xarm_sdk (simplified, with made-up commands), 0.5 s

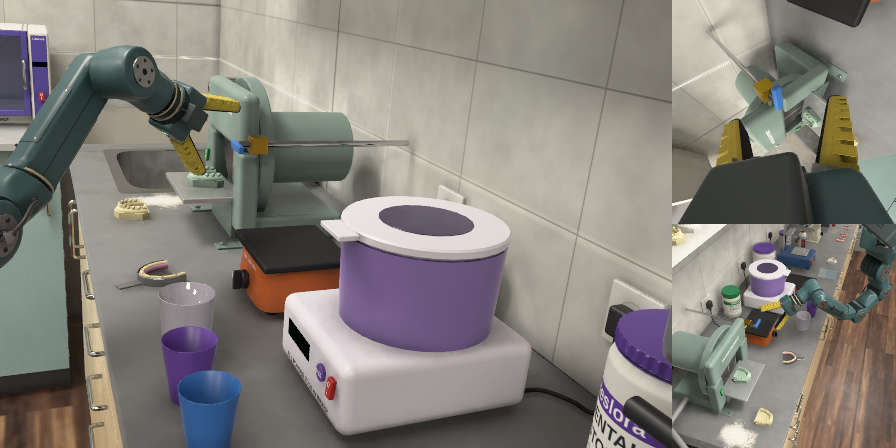R 313 -391 239, 51 -68 -52, -18 51 -84, 92. Base. Camera -839 -135 493, 87 -37 -32, -36 -93 8
arm.set_servo_cartesian([312.6, -391.3, 238.7, -121.9, 7.9, -147.9])
arm.set_gripper_position(850)
base.move(0.0, 0.0, 0.0)

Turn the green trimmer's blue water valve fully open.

arm.set_servo_cartesian([318.5, -433.3, 219.7, -122.6, 16.6, -154.8])
base.move(-0.1, 0.0, 0.0)
